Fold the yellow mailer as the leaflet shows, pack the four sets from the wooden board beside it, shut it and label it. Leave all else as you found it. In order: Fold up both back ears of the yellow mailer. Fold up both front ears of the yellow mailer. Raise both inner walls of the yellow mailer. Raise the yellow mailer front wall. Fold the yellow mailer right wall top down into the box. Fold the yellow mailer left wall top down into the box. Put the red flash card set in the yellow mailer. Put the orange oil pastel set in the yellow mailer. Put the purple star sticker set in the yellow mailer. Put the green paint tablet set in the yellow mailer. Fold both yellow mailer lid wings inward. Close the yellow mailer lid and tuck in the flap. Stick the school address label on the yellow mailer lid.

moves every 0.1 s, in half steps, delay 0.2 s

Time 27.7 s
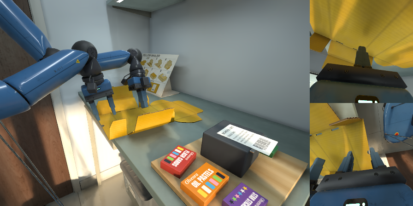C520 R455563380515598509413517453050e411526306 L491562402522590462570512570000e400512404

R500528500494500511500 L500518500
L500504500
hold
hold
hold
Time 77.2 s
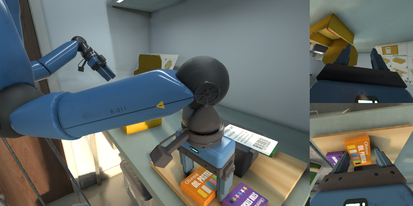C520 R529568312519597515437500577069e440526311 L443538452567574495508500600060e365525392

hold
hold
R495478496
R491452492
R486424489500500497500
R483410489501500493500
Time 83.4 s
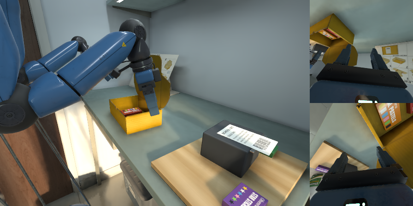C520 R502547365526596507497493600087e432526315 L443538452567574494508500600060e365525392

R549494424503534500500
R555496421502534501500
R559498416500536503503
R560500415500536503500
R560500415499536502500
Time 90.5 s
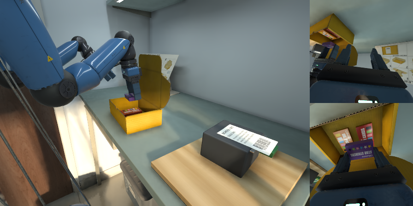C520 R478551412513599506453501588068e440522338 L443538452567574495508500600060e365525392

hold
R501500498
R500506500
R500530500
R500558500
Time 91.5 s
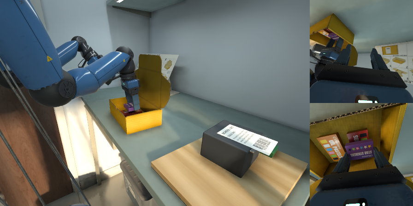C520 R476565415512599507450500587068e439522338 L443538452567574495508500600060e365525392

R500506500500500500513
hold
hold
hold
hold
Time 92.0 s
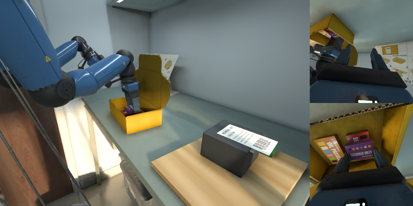C520 R476568415512599507450500586074e439522338 L443538452567574495508500600060e365525392

hold
hold
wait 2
R500474500
R500448500
R500428500
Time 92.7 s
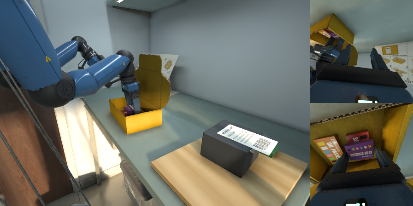C520 R476567415512599507450500587081e439522338 L443538452567574495508500600060e365525392

R504420493500500500497
R518440466501506498500
R536470434502514494500
R547482414504516493500
R551482407505518491500
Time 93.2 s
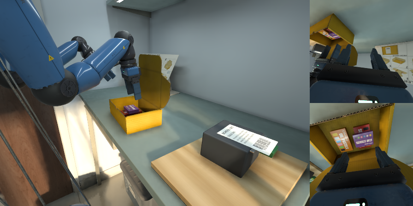C520 R479550410514599508453499588081e440522339 L443538452567574494508500600060e365525392

R552482405505520491496
R552482405505518491494
R551482407505518491500
R551482407503518490500
R552480405503518490500
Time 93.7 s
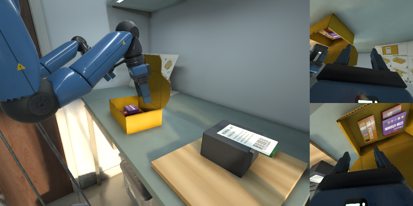C520 R493545385523597510468497595072e437525324 L443538452567574495508500600060e365525392

R553480407505520491496
R555482408504520493500
R558484413504522493500
R572492438501528496500
R583500465498534499500
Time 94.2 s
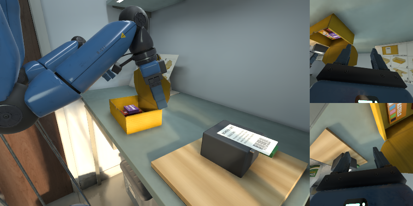C520 R507540359532594510485495599068e433526315 L443538452567574495508500600060e365525392

R590504486499536502500
R591508497499538504500
R588508503499538504500
R587508501499538504500
R586508503499536504500
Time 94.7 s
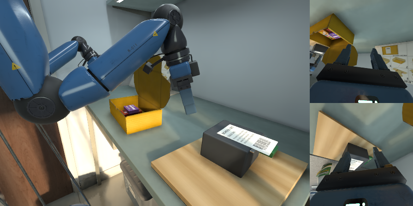C520 R530540352532595500517495598068e446524321 L443538452567574495508500600060e365525392

R586506503499536504500
R586506503500536503500
R587508501500536503500
R586508503499538504500
R586508503501538506500
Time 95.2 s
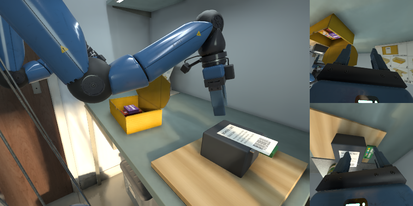C520 R553542353525596489550497587068e468516329 L443538452567574495508500600060e365525392

R586512503502536504500
R581520502500532503500
R558536496499522502500
R533550491500510500500
R514538493501504498500
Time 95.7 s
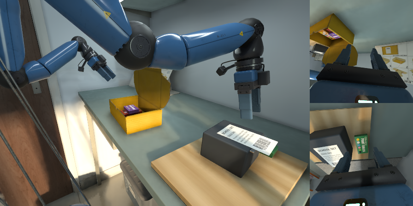C520 R576547353516597482575500566068e490499335 L443538452567574495508500600060e365525392

R503514500
hold
R499500502
hold
hold
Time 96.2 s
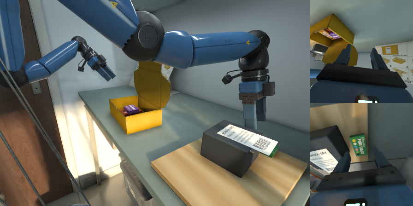C520 R578553352515597481577500564068e494494336 L443538452567574495508500600060e365525392

R504520495
R507540488
R507552485500502500500
R509554486
R506546489
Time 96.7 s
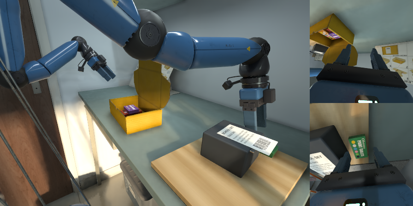C520 R579559350515597481577500563068e495494335 L443538452567574495508500600060e365525392

R505530494
R503516497
hold
hold
R497500500500500500471
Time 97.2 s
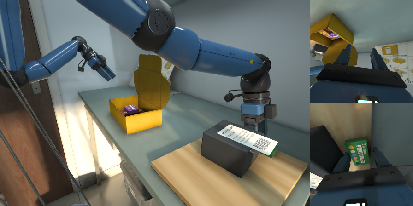C520 R581568348515597481578500563068e499489335 L443538452567574495508500600060e365525392

hold
R500500500
hold
hold
hold
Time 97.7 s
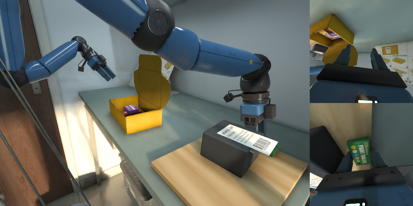C520 R581568348515597481578500563051e499489335 L443538452567574495508500600060e365525392

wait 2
R496474505
R491446511
R487420515
R480406518500498500500
R459412515500492500500
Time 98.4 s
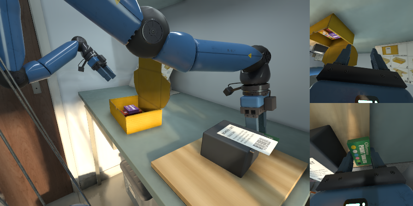C520 R580561350515597481578500563051e496492335 L443538452567574495508500600060e365525392

R434432511498484499500
R411462504500476497500
R396486500500470497500
R390498495500468497500
R389500497500466497500
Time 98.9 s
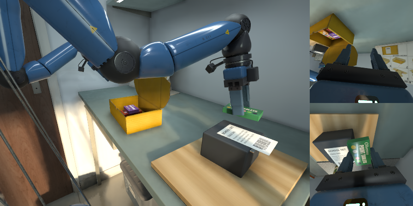C520 R563543353521597484568497574051e482506334 L443538452567574494508500600060e365525392

R390502498501466496500
R390502498501466496500
R390500498500466497500
R389500500500466497500
R392502505500466497500
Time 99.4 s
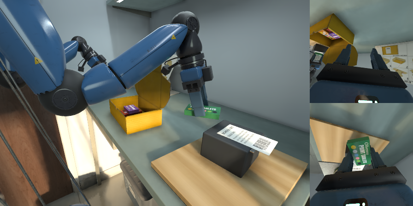C520 R533543352529595493541494591051e455522325 L443538452567574495508500600060e365525392

R399504516500464497500
R416508540498462499500
R432512563497462503500
R447514578496462505500
R451516582496462505500
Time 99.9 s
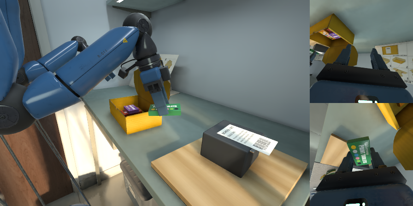C520 R507544358532595502508495600051e432526315 L442538452567574495508500600060e365525392

R451516584496462505500
R451514584496460505500
R450512583498460506500
R450512580498462506500
R455512577496464505500
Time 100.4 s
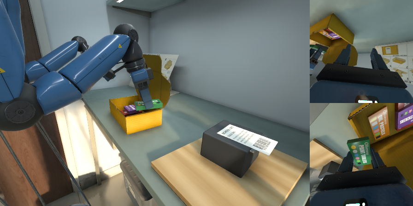C520 R494548380527596508473499596051e433526317 L443538452567574495508500600060e365525392

R461512566497470503500
R477506541500482503500
hold
hold
hold
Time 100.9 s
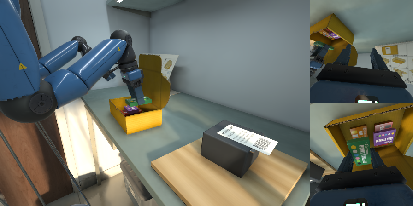C520 R484551395521597512450500586051e435526324 L443538452567574495508500600060e365525392

hold
R500532500
R500562500
R500568500
R500558500
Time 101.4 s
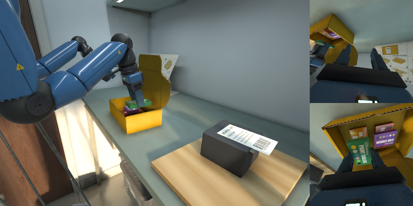C520 R484556395520597512450500586051e435526323 L443538452567574495508500600060e365525392

R500538500
R498520499
R498510499
R498506499500498500513
R500502500
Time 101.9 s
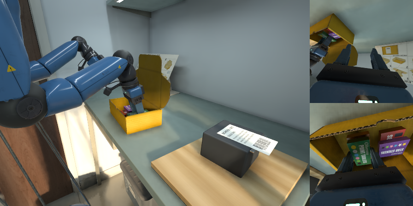C520 R484567395521597512450500586051e433526320 L443538452567574495508500600060e365525392

hold
hold
hold
hold
hold
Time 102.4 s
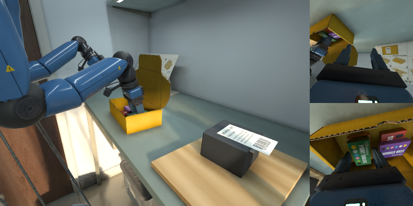C520 R484568395521597513449500586064e433526320 L443538452567574495508500600060e365525392

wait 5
R498474499 L510500503500502500500
R498446499 L519498508500506500500
R499426502 L524498512500506500500
R498418499 L524498512500506500500
R489426478501494498500 L525500510500506503500
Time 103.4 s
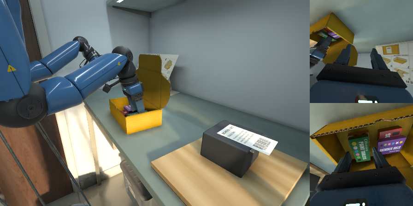C520 R484562395521597513449499586064e434526321 L445538453567574493510500599060e366526395

R480440455505486497500 L525500510500506503500
R478444438509478492500 L527498512500508500500
R485440430512472492500 L530496511500508500500
R498444433512470492500 L531496513502508501500
R513452440512470492497 L533498514502508501500
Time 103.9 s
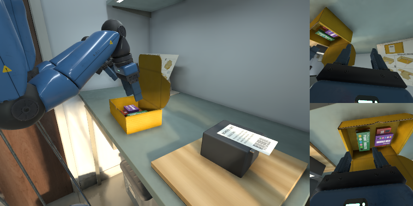C520 R481543387522596519441498581064e431526317 L452538456565575489517500599060e372527403

R527462452513468490497 L534500515500508500500
R540470461513468490500 L533500517500508500500
R554478466513468490500 L531498515500508500500
R564486472513470490500 L531498513500508500500
R576496480513470490500 L531498513502508501500
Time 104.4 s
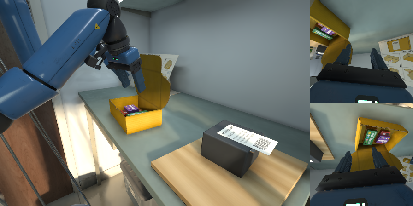C520 R485530372521590538419494559061e425526309 L461537460564576484524500597060e378526412

R585502487513468490500 L530498514500508503500
R595510495513470490500 L528500513499506502500
R600518502512474492500 L525500510500506500500
R599524509509478492500 L524498509502506501500
R592528514508480494500 L521498509502506501500
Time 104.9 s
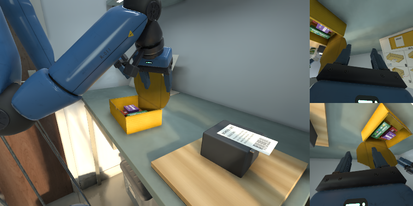C520 R507529367515582555405496532061e435526314 L469537464561576479531500595060e386524420

R580526516507484495500 L520498511500506500500
R564522514505488494500 L518498510500504500500
R536512509 L512498505500502500500
R510504503501498498500
hold
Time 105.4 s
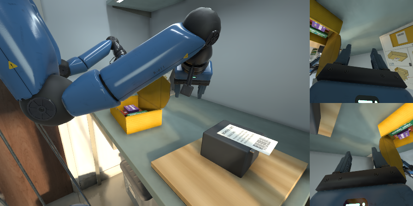C520 R530536370508577563401499514061e454523318 L475537466560577477536500593060e391522425

hold
hold
hold
B495500500
B483500500
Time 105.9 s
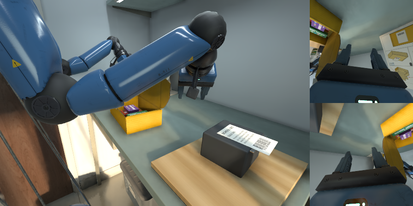C520 R532537371508576564401500513061e455523318 L476537466560577476537500593060e391522425

B468501500
B457501500
L484490492 B453501500
B458501500
B471501500
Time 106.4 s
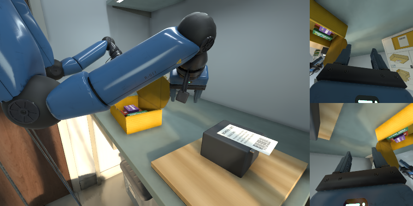C520 R523538365508577564401499513061e444523312 L467538461559577476537501593060e381522419

B488500500
hold
hold
hold
hold
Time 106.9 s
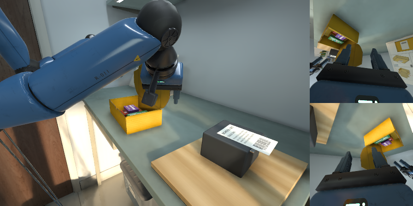C520 R509536357509576564401500513061e433523305 L453536453560576477537500593060e369522412

hold
hold
hold
hold
hold
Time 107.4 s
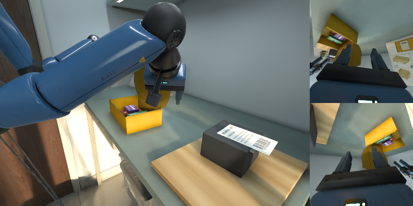C520 R509536358508576564401500513061e433523305 L453536453560577477537500593060e370522412

R509498515500488500500 L518496500500512500500 B500500500
R510490526498476499500 L528490497502524501500
R513488534497470500500 L535488495502530501500
R517490540497470500500 L538490498500532503500
R519490539497468500500 L544492500500532503500
